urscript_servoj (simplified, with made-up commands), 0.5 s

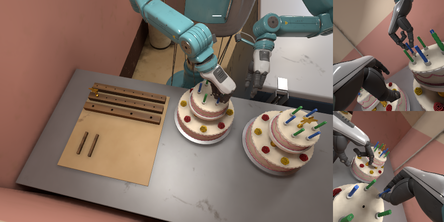R joints 86 1 -80 56 84 -52 -6, 577 100 267, 3 8 -100, 53 85 8, 0, tips 15 36 124, 17 55 126, 6 44 65. L joints 48 53 -64 131 0 -79 82, 493 209 235, 47 -2 -88, -88 -14 -46, 38, tips 15 -11 124, 15 -83 126, 6 -44 74. Torso joints 409. Base. Camera 948 3 842, -44 -10 -89, -22 98 0
right: servoj([1.5079, 0.0241, -1.3976, 0.9751, 1.4635, -0.9155, -0.1000])
right: rq_move(255)
right: set_thumb([0.015, 0.036, 0.124])
right: set_index([0.017, 0.055, 0.126])
right: set_middle([0.006, 0.044, 0.065])
left: servoj([0.8343, 0.9315, -1.1154, 2.2945, 0.0036, -1.3770, 1.4274])
left: rq_move(155)
left: set_thumb([0.015, -0.011, 0.124])
left: set_index([0.015, -0.083, 0.126])
left: set_middle([0.006, -0.044, 0.074])
set_torso([0.409])
set_base([0.000, 0.000, 0.0000])

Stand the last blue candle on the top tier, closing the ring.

right: servoj([1.4855, 0.0193, -1.4033, 0.9642, 1.4531, -0.8996, -0.1092])
right: set_thumb([0.017, 0.040, 0.123])
right: set_index([0.017, 0.051, 0.124])
left: servoj([0.8347, 0.9313, -1.1151, 2.2929, 0.0047, -1.3757, 1.4270])
left: rq_move(154)
left: set_thumb([0.015, -0.010, 0.124])
